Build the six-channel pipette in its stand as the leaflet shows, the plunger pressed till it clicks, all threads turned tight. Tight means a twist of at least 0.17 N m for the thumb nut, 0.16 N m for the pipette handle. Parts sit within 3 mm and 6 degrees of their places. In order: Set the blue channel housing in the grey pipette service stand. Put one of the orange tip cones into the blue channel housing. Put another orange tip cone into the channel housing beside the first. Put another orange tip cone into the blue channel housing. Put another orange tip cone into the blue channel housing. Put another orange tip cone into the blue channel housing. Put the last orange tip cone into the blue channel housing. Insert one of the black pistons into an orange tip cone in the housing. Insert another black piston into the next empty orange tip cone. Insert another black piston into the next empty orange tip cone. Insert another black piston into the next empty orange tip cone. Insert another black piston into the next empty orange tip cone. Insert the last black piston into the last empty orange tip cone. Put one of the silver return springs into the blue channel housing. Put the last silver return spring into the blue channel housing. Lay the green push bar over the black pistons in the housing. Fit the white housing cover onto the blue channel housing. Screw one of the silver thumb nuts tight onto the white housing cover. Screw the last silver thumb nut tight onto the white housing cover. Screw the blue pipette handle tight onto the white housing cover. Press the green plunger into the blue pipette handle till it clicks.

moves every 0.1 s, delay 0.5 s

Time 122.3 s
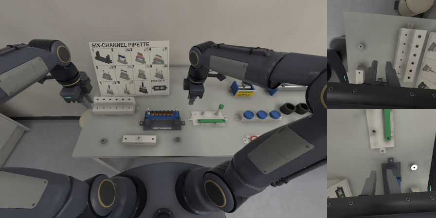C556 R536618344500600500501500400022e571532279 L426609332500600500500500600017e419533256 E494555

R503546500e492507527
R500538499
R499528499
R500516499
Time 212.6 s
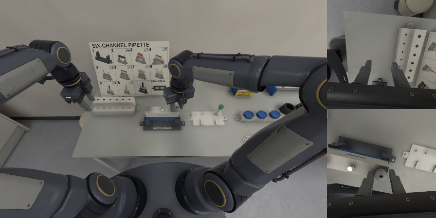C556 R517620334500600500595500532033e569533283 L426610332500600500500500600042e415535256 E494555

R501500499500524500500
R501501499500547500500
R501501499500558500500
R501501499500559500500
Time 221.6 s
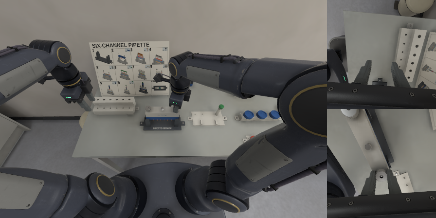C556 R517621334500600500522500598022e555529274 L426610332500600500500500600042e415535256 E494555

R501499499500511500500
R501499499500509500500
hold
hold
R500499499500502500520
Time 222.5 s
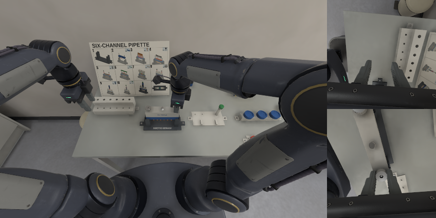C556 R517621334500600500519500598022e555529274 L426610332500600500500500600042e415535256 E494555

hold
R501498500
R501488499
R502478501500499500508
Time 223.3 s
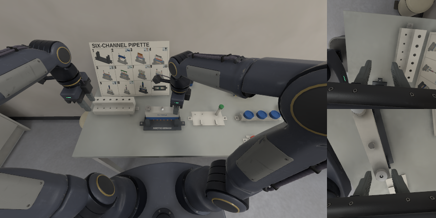C556 R517620334500600500521500598042e555529274 L426610332500600500500500600042e415535256 E494555

R522503544500458500500
R523506547501457500500
R523508548501458500500
R523508548500459500500
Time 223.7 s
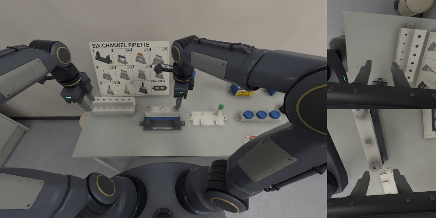C556 R519611340500600500510500599050e557529274 L426610332500600500500500600042e415535256 E494555

R523508549500459500500
R522508548501460500500
R522507547501460501500
R523507548501459500500
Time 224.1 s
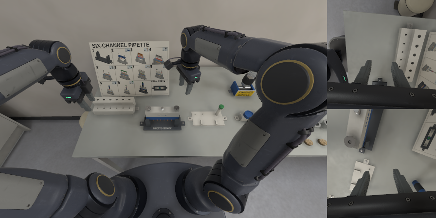C556 R528612358500600500454500589050e553532285 L426610332500600500500500600042e415535256 E494555

R522507546501461500500
R520507542501463500500
R517505534500471500500
R512503523500479500500
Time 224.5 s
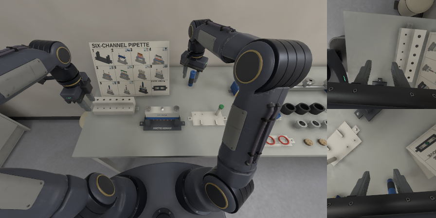C556 R538616379500600499412500548050e552539302 L426610332500600500500500600042e415535256 E494555

R506501512501489500500
hold
hold
hold
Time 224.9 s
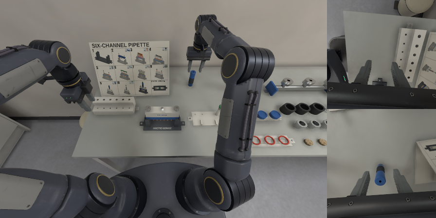C556 R546619398500600499400500496050e554552318 L426610331500600500500500600042e415535255 E494555

hold
hold
R498508507
R497518515
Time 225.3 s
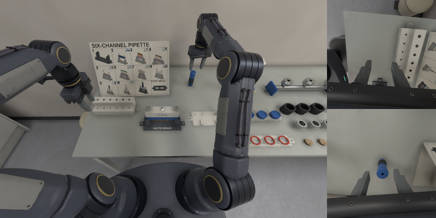C556 R549620402500600500402500482050e555559324 L426610331500600500500500600042e415535255 E494555

R497527513500499500500
R499528505
R500527500
R500523499
R500515499
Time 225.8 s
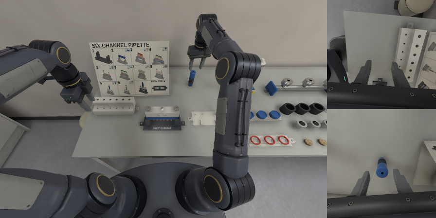C556 R548620404500600500402500482050e554560325 L426610331500600500500500600042e415535256 E494555

R500507499500500500476
hold
hold
hold
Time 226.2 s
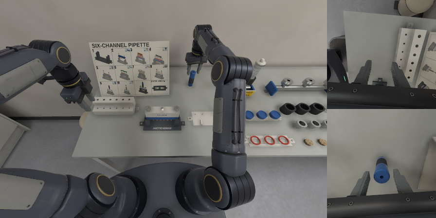C556 R548633407500600500402500481050e554565329 L426610331500600500500500600042e415535255 E494555

hold
hold
R500497499
R500488498
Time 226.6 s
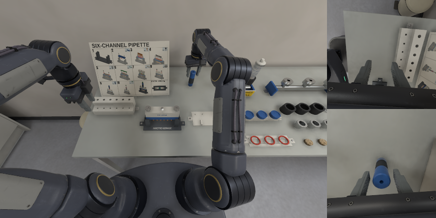C556 R547636407500600500402500481050e554566330 L426610331500600500500500600042e415535255 E494555

R499476496500500500494
R495471490500498500500
R490472483500493500500
R487477478500478500500
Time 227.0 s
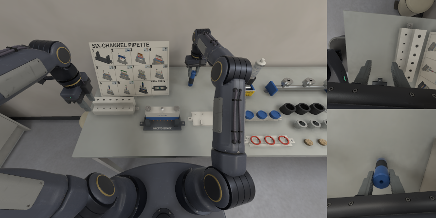C556 R547636407500600500402500481031e554566330 L426610331500600500500500600042e415535255 E494555

R484481475500463500500
R481482468500454500500
R477482462500453500500
R476481459500453500500
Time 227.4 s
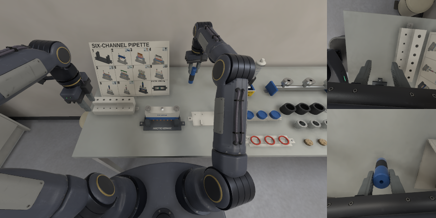C556 R546627405500600500402500479031e553563328 L426610331500600500500500600042e415535255 E494555

R475482460500454500500
R475481459500453500500
R474481458500452500500
R475481458499453500500
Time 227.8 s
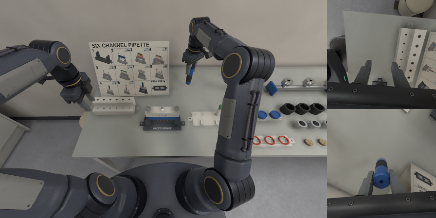C556 R540620395500600500421500439031e555552319 L426610331500600500500500600042e415535255 E494555

R476482460499454500500
R475481459499453500500
R475481458500452500500
R475482459500454500500
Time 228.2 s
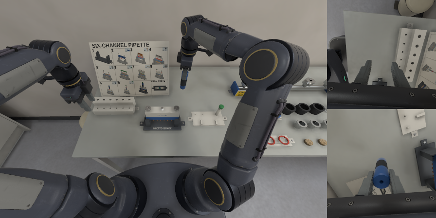C556 R528612376500600501486501401031e559543307 L426610331500600500500500600042e415535255 E494555

R476482460500454500500
R477483462499454500500
R478485464499454501500
R483489471499461500500
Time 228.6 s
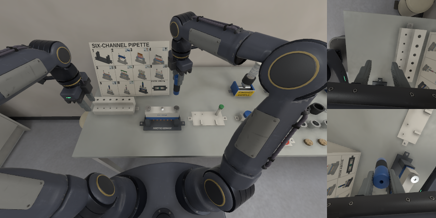C556 R517604360500600500552500414031e562537297 L426610332500600500500500600042e415535256 E494555

R487493478500471500500
R491501484500484500500
R493507488500494501500
R497506493
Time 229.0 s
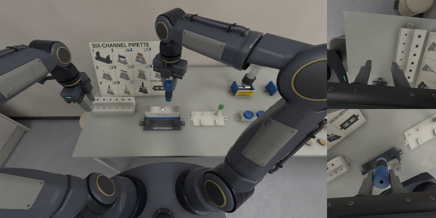C556 R507597343500600500594500466031e564535291 L426610332500600500500500600042e415535256 E494555

hold
R501499499500501500500
hold
hold
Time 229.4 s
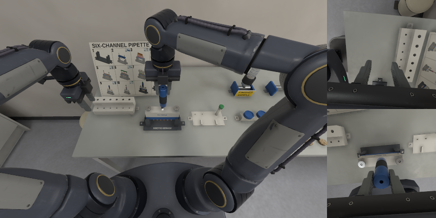C556 R502596336500600500600500500031e565534289 L426610332500600500500500600042e415535256 E494555

R500501500
R500502500
R501504500
R501505499
hold
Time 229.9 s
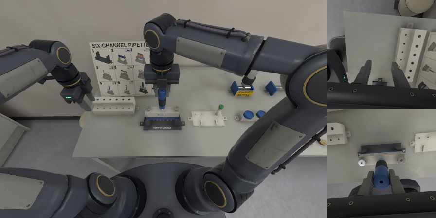C556 R501597334500600500600500501031e565534289 L426610332500600500500500600042e415535256 E494555

hold
R501500499
hold
hold
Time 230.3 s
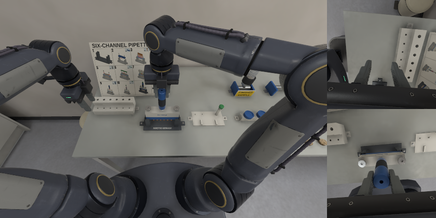C556 R501599334500600500600500501031e565534289 L426610332500600500500500600042e415535256 E494555

R500502499
R500505499500504500500
R501505499500523500500
R501502499500543500500
R501502499500554500500
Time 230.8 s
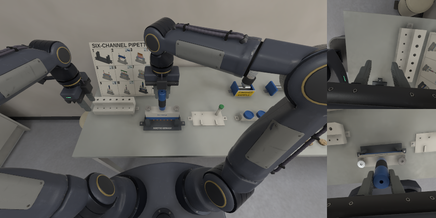C556 R501599334500600500600500501031e565534289 L426610332500600500500500600042e415535256 E494555

R501502499500558500500
R501502499500559500500
R501502500500558500500
R501502500499557501500
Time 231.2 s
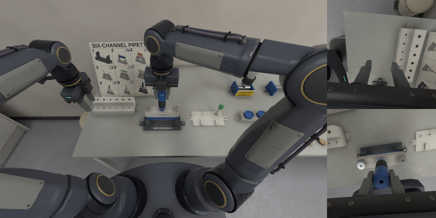C556 R501601334500600500599500488031e565534289 L426610332500600500500500600042e415535256 E494555

R501502500500558501500
R501502499500559500500
R501502499500558500500
R501502499500557500500
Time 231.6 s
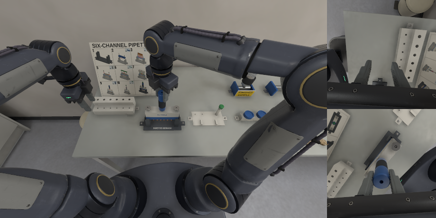C556 R501601334500600501561500421031e563533287 L426610332500600500500500600042e415535256 E494555

R501502499500557500500
R501502499500558500500
R501502499500557500500e494497492
R501502499500557500500
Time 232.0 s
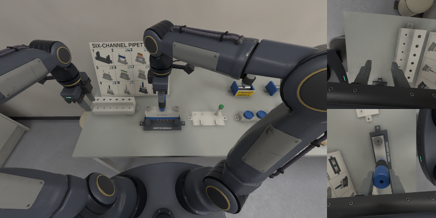C556 R501601334500600500483500402031e561532285 L426610332500600500500500600042e415535256 E494555

R501502499500558500500
R501502499500559500500
R501502499500559500500
R501502499501559500500
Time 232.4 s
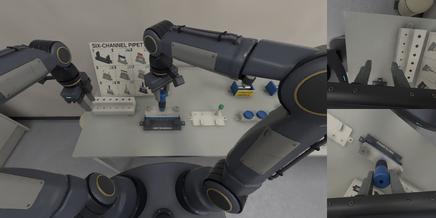C556 R501601335500600500416500445031e559531283 L426610332500600500500500600042e415535256 E494555

R501502499501558500500
R501502499500559500500
R500502499500559500500
R500502499501557500500
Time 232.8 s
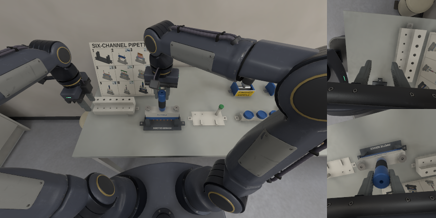C556 R501601335500600500403500523031e556530281 L426610332500600500500500600042e415535256 E494555

R500502499501553500510
R500502499500535500508
R500502499500515500500
hold
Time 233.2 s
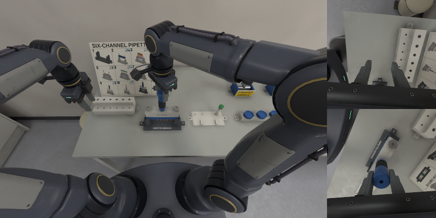C556 R501601335500600500452500588031e554530279 L426610332500600500500500600042e415535256 E494555

hold
hold
R501499499500496500500
R501498499500477500500
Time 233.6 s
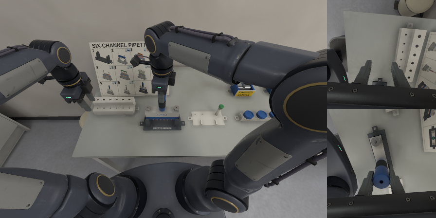C556 R501601334500600500519500598031e552529277 L426610332500600500500500600042e415535256 E494555

R501497499500456500500
R501497499500444500500
R501499499500441500500
R500500499500440500500
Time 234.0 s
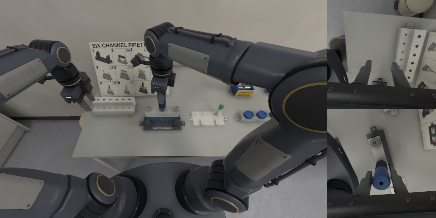C556 R501602334500600500522500598039e552529277 L426610332500600500500500600042e415535256 E494555

R500500499500442500500
R501499499500442501500
R501499499500442501500
R501499500500441500500
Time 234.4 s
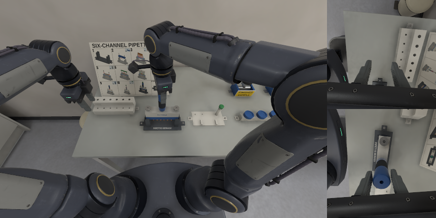C556 R501601334500600500470500595039e554530278 L426610332500600500500500600042e415535256 E494555

R500499499500442500500
R500500499500441500500
R501500499500440500500
R501500499500441500500
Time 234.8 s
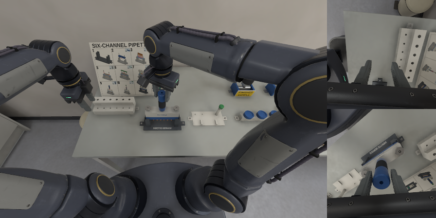C556 R501601334500600500413501550039e556530280 L426610332500600500500500600042e415535256 E494555

R501499499500443500500
R501499499500442500500
R501499499500441500500
R500500499500440500500
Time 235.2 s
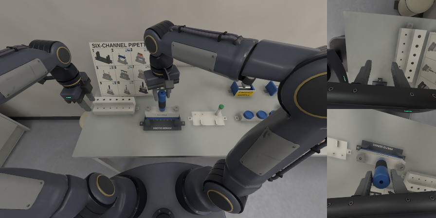C556 R501601334500600500409500458039e559531282 L426610332500600500500500600042e415535256 E494555

R500500499500441500500
R501500499500442501500
R501499499500441501500e503501502
R501499499501441500500
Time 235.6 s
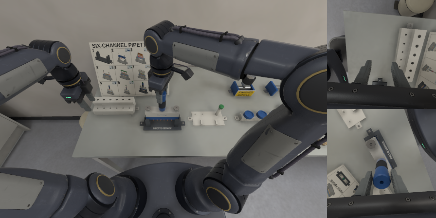C556 R501601334500600500471500404039e561532285 L426610332500600500500500600042e415535256 E494555

R500499499501441500500
R500500500500442500500
R500500499500441500500
R501500499500440500500
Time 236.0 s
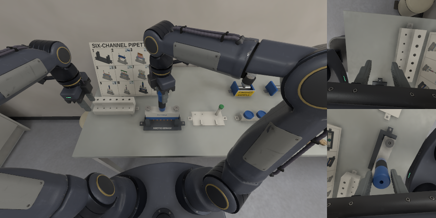C556 R501601334500600499552499415039e563533287 L426610332500600500500500600042e415535256 E494555

R501499499500445500486
R501499499500465500500
hold
hold
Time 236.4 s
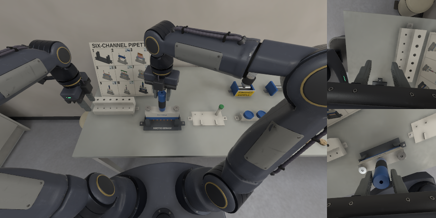C556 R501601334500600500598500482039e564534288 L426610332500600500500500600042e415535256 E494555

hold
R500500499500500500500
hold
R500500499500500500493
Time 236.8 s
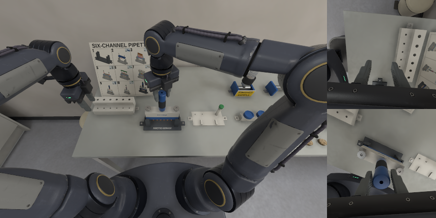C556 R501601334500600500585500552039e566535291 L426610332500600500500500600042e415535256 E494555

R501500499500500500504
hold
hold
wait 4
R500500499500524500500
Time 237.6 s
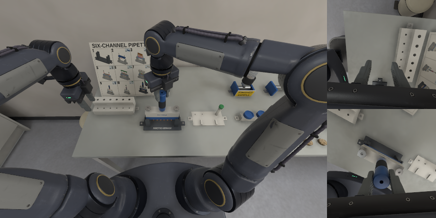C556 R501601334500600500584500554031e566535291 L426610332500600500500500600042e415535256 E494555

R500501499500547500500
R501501499500559500500
R501501499500558500500
R501501499500559500500
R501501500500560500500
R501501500500560500500
R501501499500559500500
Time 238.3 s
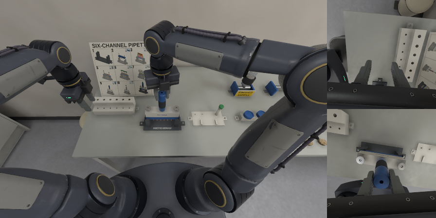C556 R501601334500600500597500524031e565534290 L426610332500600500500500600042e415535256 E494555

R501501499500559500500
R501501499500560500500
R501501499500559500500
R501501499500558500500
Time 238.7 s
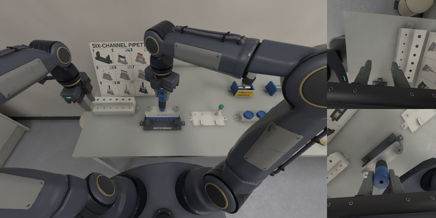C556 R501601334500600500577500436031e563533288 L426610332500600500500500600042e415535256 E494555

R501501499500559500500
R501501499500560500500
R501501499500559500500
R501501499500559500500
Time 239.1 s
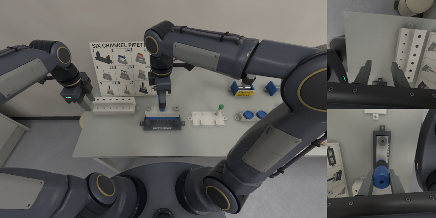C556 R501601334500600500502500400031e561532285 L426610332500600500500500600042e415535256 E494555

R501501499500559500500
R501501499500560500500
R501501499500560500500
R501501499500559500500
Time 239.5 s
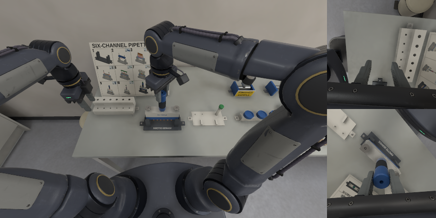C556 R501601334500600500427500432031e560531283 L426610332500600500500500600042e415535256 E494555

R501501499500559500500
R500501499500560500500
R500501499500560500500
R500501499500560500500e491498493
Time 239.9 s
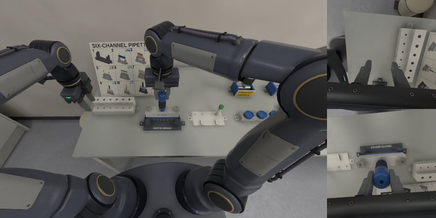C556 R501601334500600500400500510031e558531281 L426610332500600500500500600042e415535256 E494555

R500501499500559500500
R500501499500556500510
R500501499500535500508
R500501499500514500500
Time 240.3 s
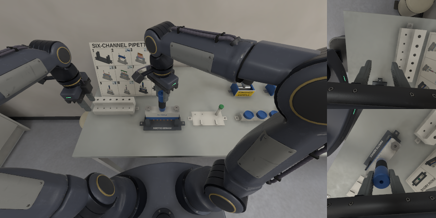C556 R501601334500600500433500574031e556530280 L426610332500600500500500600042e415535256 E494555

hold
R501499499500496500500
R501499499500476500500
R501498499500455500500
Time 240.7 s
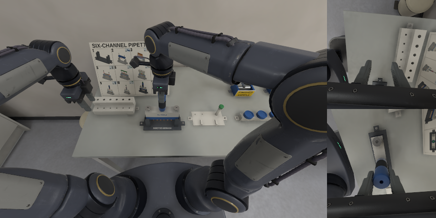C556 R501601334500600500517500599031e553529277 L426610332500600500500500600042e415535256 E494555

R501499499500444500500
R501499499500441500500
R500500499500441500500
R500499499500442500500
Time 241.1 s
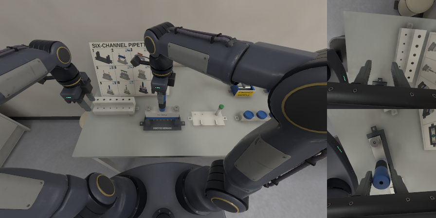C556 R501602334500600500516500599039e552529277 L426610332500600500500500600042e415535256 E494555

R501499499500441500500
R501499499500442500500
R501500499500441500500
R501500499500442500500
